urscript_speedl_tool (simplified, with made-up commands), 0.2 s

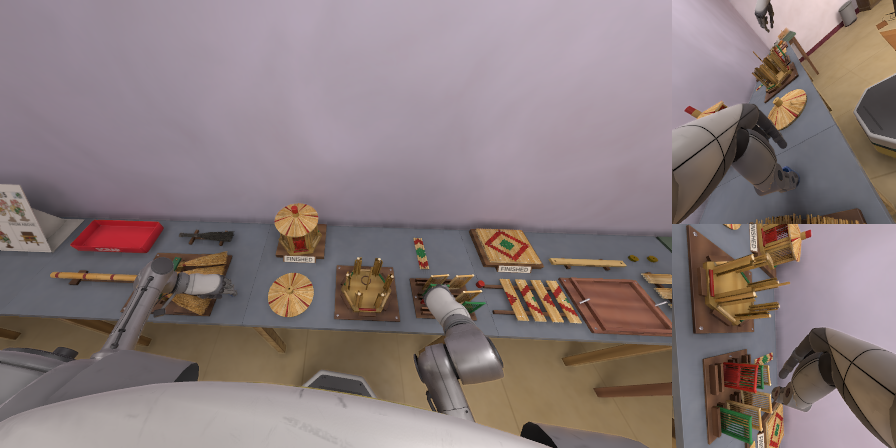R 311 634 228, 59 73 33, -50 1 87, 6, tips 16 34 134, 17 66 135, 7 47 80, -11 43 71. L -398 796 315, 14 98 14, -97 16 -16, 25, tips 14 -22 134, 17 -79 136, 7 -47 80, -11 -43 71. Base. Camera 856, 0 77 63, 100 0 0

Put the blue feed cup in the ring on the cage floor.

right: speedl(in_tool([-0.001, 0.006, 0.004, 0.00, 0.00, 0.00]), a=5)
right: rq_move(239)
right: set_thumb([0.000, 0.000, 0.000])
right: set_index([0.000, 0.000, 0.000])
right: set_middle([0.000, 0.000, 0.000])
right: set_ring([0.000, 0.000, 0.000])
left: speedl(in_tool([-0.104, 0.009, 0.020, -0.02, -0.04, -0.03]), a=5)
left: rq_move(193)
left: set_thumb([0.000, 0.000, 0.000])
left: set_index([0.000, 0.000, 0.000])
left: set_middle([0.000, 0.000, 0.000])
left: set_ring([0.000, 0.000, 0.000])
set_base([0.000, 0.000, 0.00])
